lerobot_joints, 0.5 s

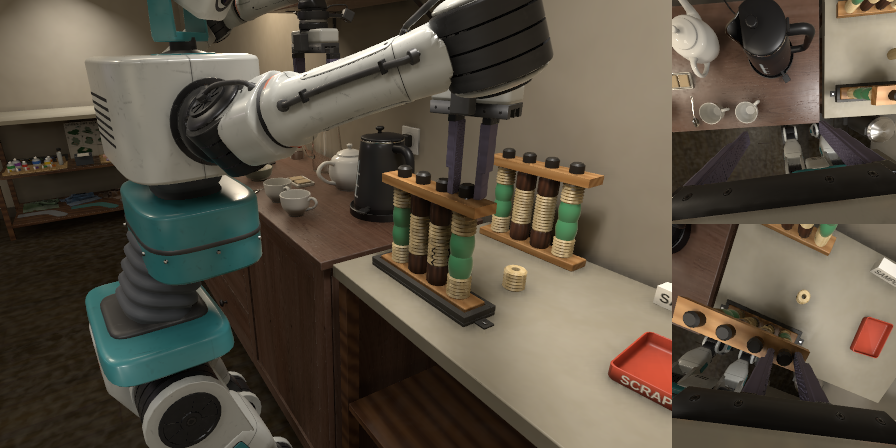R joints 129 62 -113 109 111 -95 34, 408 -309 225, 0 0 -100, 19 -98 0, 37. L joints 127 35 -96 99 123 -100 66, 400 141 314, 0 0 -100, 0 -100 0, 128. Torso joints 347. Base. Camera -153 -771 443, 51 78 -37, 83 -56 -2
{"right_j1.pos": 129.2, "right_j2.pos": 61.6, "right_j3.pos": -113.4, "right_j4.pos": 109.0, "right_j5.pos": 110.5, "right_j6.pos": -95.3, "right_j7.pos": 33.6, "right_grip.pos": 29, "left_j1.pos": 127.0, "left_j2.pos": 34.7, "left_j3.pos": -96.1, "left_j4.pos": 99.2, "left_j5.pos": 122.5, "left_j6.pos": -100.0, "left_j7.pos": 65.8, "left_grip.pos": 100, "t1.pos": 346.9, "forward.pos": 0.0, "left.pos": 0.0, "turn_left.pos": 0.0}

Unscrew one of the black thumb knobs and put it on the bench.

{"right_j1.pos": 134.2, "right_j2.pos": 60.2, "right_j3.pos": -119.6, "right_j4.pos": 108.9, "right_j5.pos": 112.4, "right_j6.pos": -93.0, "right_j7.pos": 99.0, "right_grip.pos": 29, "left_j1.pos": 127.1, "left_j2.pos": 34.7, "left_j3.pos": -96.0, "left_j4.pos": 99.1, "left_j5.pos": 122.6, "left_j6.pos": -100.1, "left_j7.pos": 65.8, "left_grip.pos": 100, "t1.pos": 345.6, "forward.pos": -0.2, "left.pos": 0.0, "turn_left.pos": 0.0}
